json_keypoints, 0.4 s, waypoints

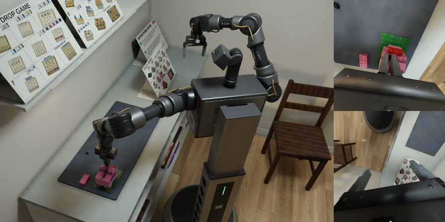R 453 61 1298, 0 0 -100, 0 100 0, 110. L 24 640 913, 0 0 -100, -53 -85 0, 8. Base. Camera -1102 649 2266, 73 -21 -66, -22 -97 6
{"right": {"points": [453.0, 61.0, 1418.5, 452.9, -4.2, 1298.6, 452.9, 125.8, 1298.4]}, "left": {"points": [23.9, 640.0, 1032.7, 16.7, 628.5, 912.6, 31.8, 652.5, 912.8]}, "base": [0.0, 0.0, 0.000]}

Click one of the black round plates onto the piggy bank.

{"right": {"points": [452.9, 60.6, 1418.5, 452.9, -4.5, 1298.5, 452.9, 125.5, 1298.4]}, "left": {"points": [22.4, 640.6, 1030.6, 17.5, 632.7, 910.6, 28.1, 649.6, 910.7]}}
